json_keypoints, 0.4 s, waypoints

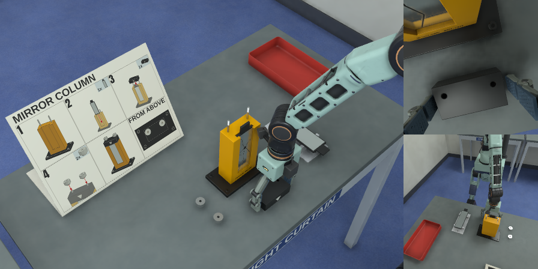R 511 139 16, 0 0 -100, -3 -100 0, 114. Base. Camera 85 799 1128, 48 -45 -75, -69 -73 0
{"arm": {"points": [510.4, 139.0, 135.8, 513.1, 205.7, 15.8, 508.8, 72.2, 15.8]}, "base": [0.0, 0.0, 0.000]}

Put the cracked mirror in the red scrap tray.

{"arm": {"points": [505.4, 139.7, 174.7, 511.7, 204.1, 54.5, 507.6, 73.6, 55.1]}, "base": [0.0, -0.1, 0.000]}
